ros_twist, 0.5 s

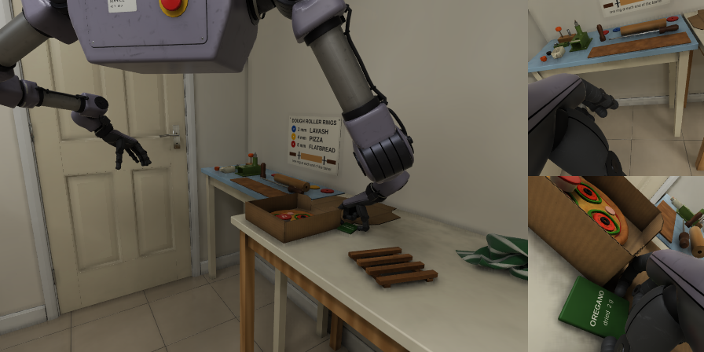R 416 -386 -1, 3 3 -100, 60 80 5, 28, tips 15 17 108, 24 77 109, 5 44 71, -11 40 63, -27 38 57. L 400 400 175, -12 -33 -94, -94 35 0, 96, tips 15 12 123, 26 -105 124, 5 -106 125, -16 -106 122, -40 -102 103. Base. Camera -530 -288 370, 96 20 -22, 21 -98 2

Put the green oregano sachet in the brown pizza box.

right_twist: {linear: {x: -0.001, y: 0.000, z: 0.000}, angular: {x: 0.00, y: 0.00, z: 0.00}}
right_gripper: {position: 0.012}
right_thumb: {thumb_x: 0.002, thumb_y: 0.004, thumb_z: -0.001}
right_index: {index_x: 0.000, index_y: 0.000, index_z: 0.000}
right_middle: {middle_x: 0.000, middle_y: 0.000, middle_z: -0.009}
right_ring: {ring_x: 0.000, ring_y: 0.002, ring_z: -0.007}
right_little: {little_x: 0.000, little_y: 0.002, little_z: -0.007}
left_twist: {linear: {x: 0.000, y: 0.000, z: 0.000}, angular: {x: 0.00, y: 0.00, z: 0.00}}
left_gripper: {position: 0.096}
left_thumb: {thumb_x: 0.000, thumb_y: 0.000, thumb_z: 0.000}
left_index: {index_x: 0.000, index_y: 0.000, index_z: 0.000}
left_middle: {middle_x: 0.000, middle_y: 0.000, middle_z: 0.000}
left_ring: {ring_x: 0.000, ring_y: 0.000, ring_z: 0.000}
left_little: {little_x: 0.000, little_y: 0.000, little_z: 0.000}
cmd_vel: {linear: {x: 0.000, y: 0.000}, angular: {z: 0.000}}
